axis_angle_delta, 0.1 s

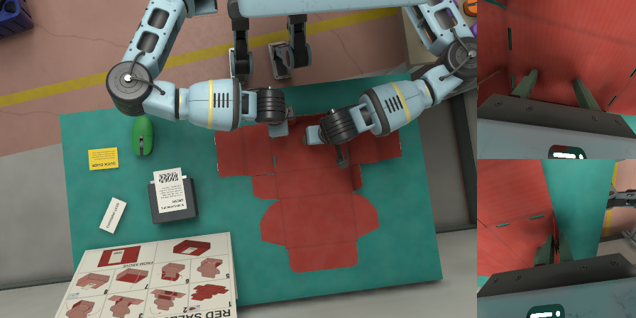R 446 -51 852, 2 26 -96, -100 2 -1, 11. L 509 55 815, 1 0 -100, -3 -100 0, 71. Base. Camera 603 -208 1869, -6 2 -100, 13 99 1

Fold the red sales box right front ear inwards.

right position: 0.2 0.0 -0.1; rotation: -0.32 0.92 0.21 0.1; gripper: 1.0
left position: -0.1 0.2 -1.5; rotation: -0.40 0.91 -0.05 0.6; gripper: 7.0
base: 0.0 0.0 0.0
